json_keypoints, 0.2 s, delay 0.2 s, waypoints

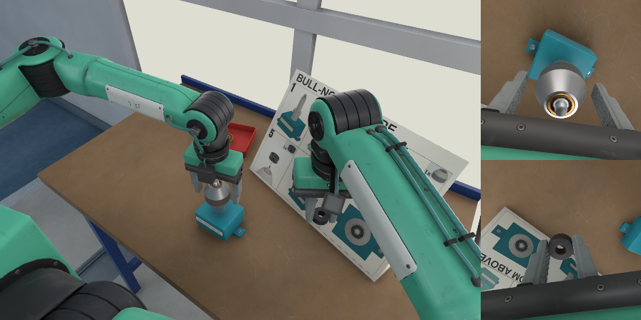R 407 -444 1014, 0 -1 -100, -31 95 -1, 29. L 448 -217 933, 0 0 -100, 0 -100 0, 82. Base. Camera 47 -446 1480, 66 28 -70, 37 -93 -2
{"right": {"points": [406.6, -443.0, 1134.1, 414.4, -467.2, 1014.3, 399.2, -420.8, 1013.9]}, "left": {"points": [448.3, -217.7, 1053.2, 448.1, -268.2, 932.9, 448.1, -166.1, 933.4]}, "base": [0.0, 0.0, 0.000]}

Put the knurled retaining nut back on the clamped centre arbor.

{"right": {"points": [405.7, -441.6, 1136.1, 412.0, -460.7, 1016.2, 400.2, -423.6, 1016.0]}, "left": {"points": [448.3, -217.3, 1113.2, 448.1, -268.2, 993.1, 448.1, -166.1, 993.2]}, "base": [-0.1, 0.1, 0.000]}
